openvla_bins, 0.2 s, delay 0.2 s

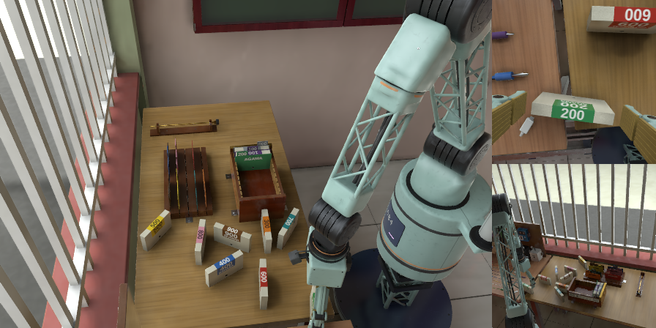R 183 363 1174, -2 72 69, 9 -69 72, 137. Base. Camera 1156, 2 -72 -69

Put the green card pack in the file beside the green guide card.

128 129 129 128 128 128 198 128 128 128
